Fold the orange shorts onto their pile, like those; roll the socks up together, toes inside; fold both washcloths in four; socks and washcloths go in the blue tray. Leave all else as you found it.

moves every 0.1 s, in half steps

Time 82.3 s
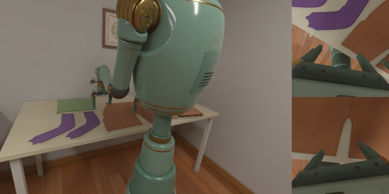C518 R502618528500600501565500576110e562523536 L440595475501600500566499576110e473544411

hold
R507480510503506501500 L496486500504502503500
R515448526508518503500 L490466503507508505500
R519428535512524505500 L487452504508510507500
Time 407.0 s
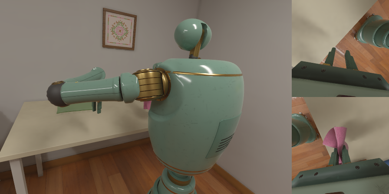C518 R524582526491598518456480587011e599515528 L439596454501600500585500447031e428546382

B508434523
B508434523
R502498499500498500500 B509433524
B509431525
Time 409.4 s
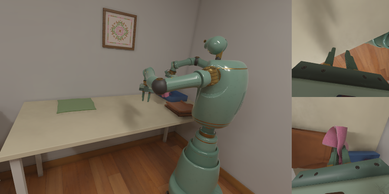C518 R568582616485598514429480568011e638515643 L511596520500600500597500477031e525546449

hold
hold
hold
hold
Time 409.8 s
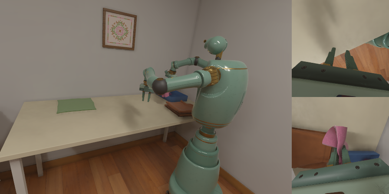C518 R568582616485598514429480568011e638515643 L511596520500600500598500478031e525546449

hold
hold
hold
hold
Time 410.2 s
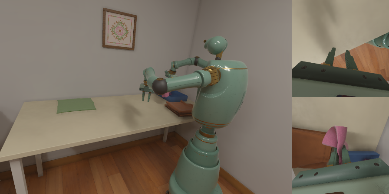C518 R568582616485598514429480568011e638515643 L511596520500600500598500478031e525546449

R523500529503504501500
R546500558503508501500
R557500570504510503500
R557502570504510503500
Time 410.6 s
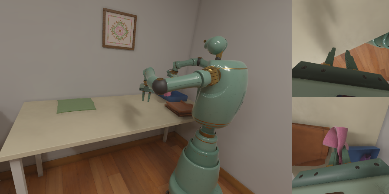C518 R576582626485597516433478571011e649517647 L512596520500600500598500478031e525546449

R551502568504512503500
R551500567504512500500
R554500569505512502500
R553500567504512503500
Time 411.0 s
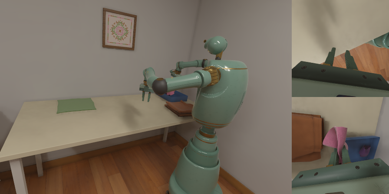C518 R587583642485597520440475576011e665520649 L511596520501600500598500478031e525546449

R553502567504512503500
R554502569505514502500
R554500569505514502500
R552500570504514503500
